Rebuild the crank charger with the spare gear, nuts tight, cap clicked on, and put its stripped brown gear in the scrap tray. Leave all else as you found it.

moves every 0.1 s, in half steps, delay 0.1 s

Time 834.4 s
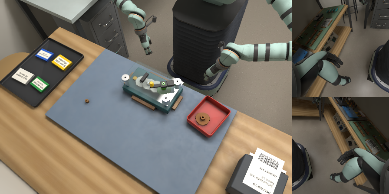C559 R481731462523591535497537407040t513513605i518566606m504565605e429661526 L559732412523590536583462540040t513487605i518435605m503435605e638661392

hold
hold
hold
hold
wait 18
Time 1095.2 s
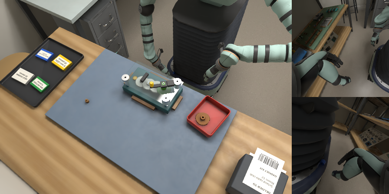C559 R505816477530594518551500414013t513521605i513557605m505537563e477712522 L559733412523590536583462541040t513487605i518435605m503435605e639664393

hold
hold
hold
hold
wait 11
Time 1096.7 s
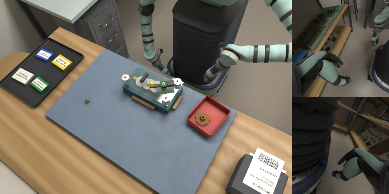C559 R505816477530594518551500414013t513521605i513557605m505537563e477712522 L559733412523590536583462541040t513487605i518435605m503435605e639664393

hold
hold
hold
hold
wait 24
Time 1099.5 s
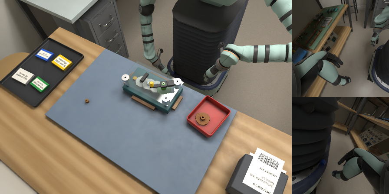C559 R505816477530594518551500414013t513521605i513557605m505537563e477712522 L559733412523590536583462541040t513487605i518435605m503435605e639664393

hold
hold
hold
hold
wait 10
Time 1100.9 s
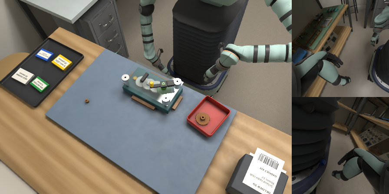C559 R505816477530594518551500414013t513521605i513557605m505537563e477712522 L559733412523590536583462541040t513487605i518435605m503435605e639664393

hold
hold
hold
hold
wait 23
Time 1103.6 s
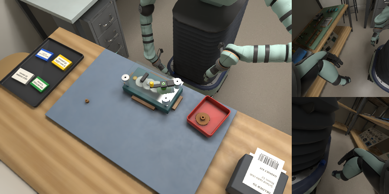C559 R505816477530594518551500414013t513521605i513557605m505537563e477712522 L559733412523590536583462541040t513487605i518435605m503435605e639664393

hold
hold
hold
hold
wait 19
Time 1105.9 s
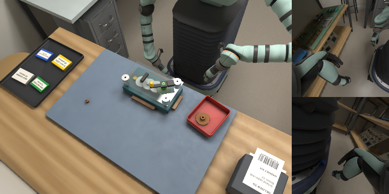C559 R505816477530594518551500414013t513521605i513557605m505537563e477712522 L559733412523590536583462541040t513487605i518435605m503435605e639664393

hold
hold
hold
hold
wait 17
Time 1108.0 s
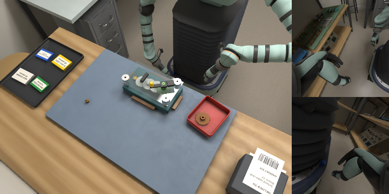C559 R505816477530594518551500414013t513521605i513557605m505537563e477712522 L559733412523590536583462541040t513487605i518435605m503435605e639664393

hold
hold
hold
hold
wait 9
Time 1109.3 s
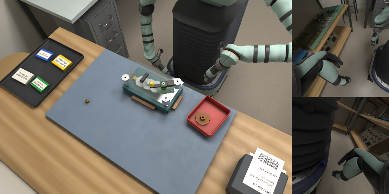C559 R505816477530594518551500414013t513521605i513557605m505537563e477712522 L559733412523590536583462541040t513487605i518435605m503435605e639664393

hold
hold
hold
hold
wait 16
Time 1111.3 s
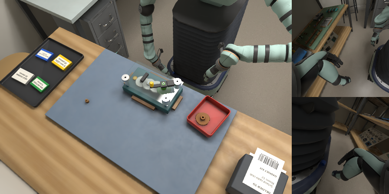C559 R505816477530594518551500414013t513521605i513557605m505537563e477712522 L559733412523590536583462541040t513487605i518435605m503435605e639664393

hold
hold
hold
hold
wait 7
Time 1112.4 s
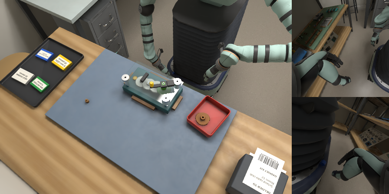C559 R505816477530594518551500414013t513521605i513557605m505537563e477712522 L559733412523590536583462541040t513487605i518435605m503435605e639664393

hold
hold
hold
hold
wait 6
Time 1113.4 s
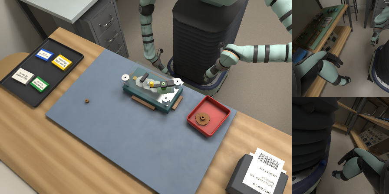C559 R505816477530594518551500414013t513521605i513557605m505537563e477712522 L559733412523590536583462541040t513487605i518435605m503435605e639664393

hold
hold
hold
hold
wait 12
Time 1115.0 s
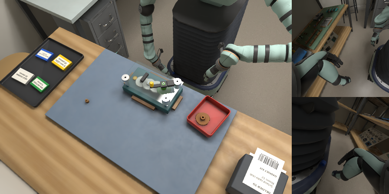C559 R505816477530594518551500414013t513521605i513557605m505537563e477712522 L559733412523590536583462541040t513487605i518435605m503435605e639664393

hold
hold
hold
hold
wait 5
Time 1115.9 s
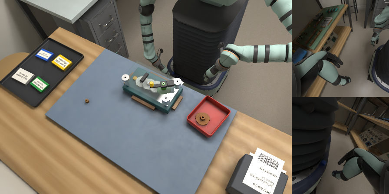C559 R505816477530594518551500414013t513521605i513557605m505537563e477712522 L559733412523590536583462541040t513487605i518435605m503435605e639664393

hold
hold
hold
hold
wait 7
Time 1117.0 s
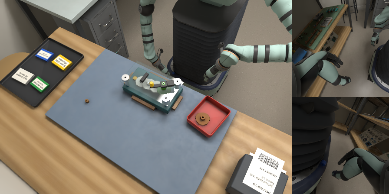C559 R505816477530594518551500414013t513521605i513557605m505537563e477712522 L559733412523590536583462541040t513487605i518435605m503435605e639664393

hold
hold
hold
hold
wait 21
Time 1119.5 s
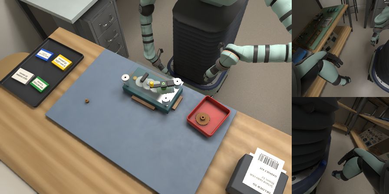C559 R505816477530594518551500414013t513521605i513557605m505537563e477712522 L559733412523590536583462541040t513487605i518435605m503435605e639664393

hold
hold
hold
hold
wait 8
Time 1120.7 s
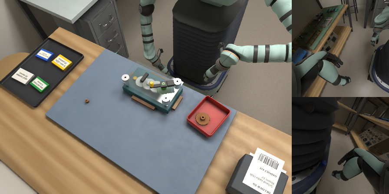C559 R505816477530594518551500414013t513521605i513557605m505537563e477712522 L559733412523590536583462541040t513487605i518435605m503435605e639664393

hold
hold
hold
hold
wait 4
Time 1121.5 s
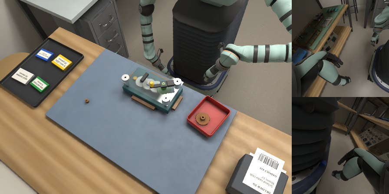C559 R505816477530594518551500414013t513521605i513557605m505537563e477712522 L559733412523590536583462541040t513487605i518435605m503435605e639664393

hold
hold
hold
hold
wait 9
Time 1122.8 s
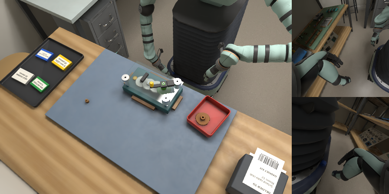C559 R505816477530594518551500414013t513521605i513557605m505537563e477712522 L559733412523590536583462541040t513487605i518435605m503435605e639664393

hold
hold
hold
hold
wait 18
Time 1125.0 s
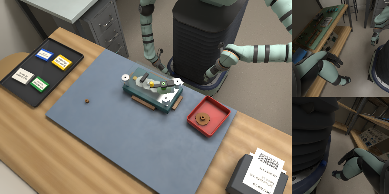C559 R505816477530594518551500414013t513521605i513557605m505537563e477712522 L559733412523590536583462541040t513487605i518435605m503435605e639664393

hold
hold
hold
hold
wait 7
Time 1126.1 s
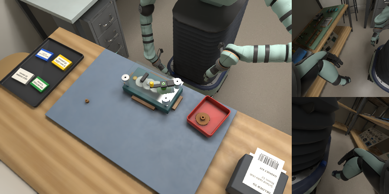C559 R505816477530594518551500414013t513521605i513557605m505537563e477712522 L559733412523590536583462541040t513487605i518435605m503435605e639664393

hold
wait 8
R516500507499494501500
R530504512496488504500
R533506514497486506500
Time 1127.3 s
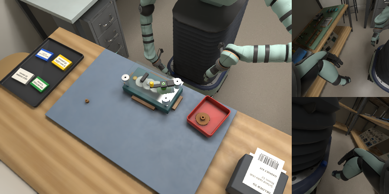C559 R507817478529594518554500416013t513521605i513557605m505537563e479712522 L559733412523590536583462541040t513487605i518435605m503435605e639664393

R532508516497488506500
R526510513497490503500
R517510511499494501500
R512510508
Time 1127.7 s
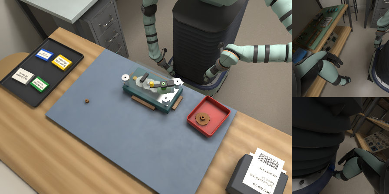C559 R514820481524595518561500421013t513521605i513557605m505537563e483714522 L559733412523590536583462541040t513487605i518435605m503435605e639664393

R507508507
R506502505
hold
R500498500
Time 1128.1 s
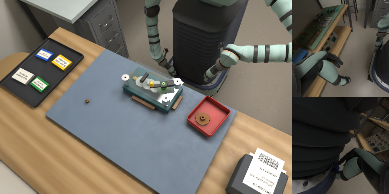C559 R515821482524595518561500421013t513521605i513557605m505537563e485714521 L559733412523590536583462540040t513487605i518435605m503435605e639664393

hold
hold
Rt500504500i500498500
Rt500506500i500496500
hold
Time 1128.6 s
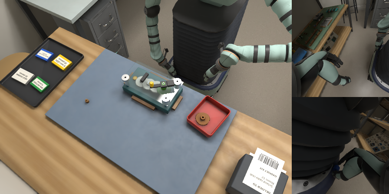C559 R515821482524595518561500421010t513524605i513556605m505537562e485714520 L559733412523590536583462541040t513487605i518435605m503435605e639664393

Rt500505500i500496500
Rt500505500i500496500
Ri500496500
Rt500505500i501496500
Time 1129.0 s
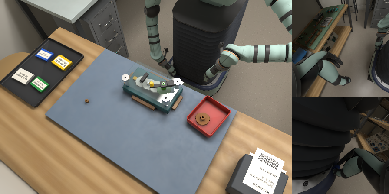C559 R515821482524595518561500421003t513529605i513552605m505537562e485714520 L559733412523590536583462541040t513487605i518435605m503435605e639664393

Rt500501500i500499500
Rt500505498i501495498m500500499
Rt500509496i501491497m500500497
Rt501509496
